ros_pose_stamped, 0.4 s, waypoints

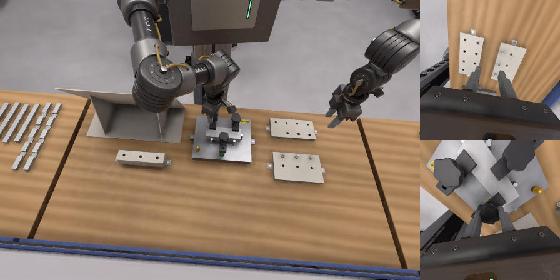R 299 -43 109, 0 0 -100, 79 -61 0, 36. L 429 359 227, 0 0 -100, 98 -19 0, 38. Base. Camera 811 -139 857, -47 8 -88, 11 99 3
right_pose: {position: {x: 0.2985, y: -0.0430, z: 0.1089}, orientation: {x: -0.898, y: -0.439, z: 0.000, w: 0.001}}
right_gripper: {position: 0.0356}
left_pose: {position: {x: 0.4294, y: 0.3592, z: 0.2267}, orientation: {x: -0.770, y: -0.638, z: 0.000, w: 0.000}}
left_gripper: {position: 0.0377}
base: {forward: 0.0000, left: 0.0000, turn_left: 0.000}

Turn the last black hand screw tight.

right_pose: {position: {x: 0.2990, y: -0.0415, z: 0.1089}, orientation: {x: -0.898, y: -0.441, z: -0.001, w: 0.001}}
right_gripper: {position: 0.0510}
left_pose: {position: {x: 0.4295, y: 0.3593, z: 0.2268}, orientation: {x: -0.769, y: -0.639, z: 0.000, w: -0.001}}
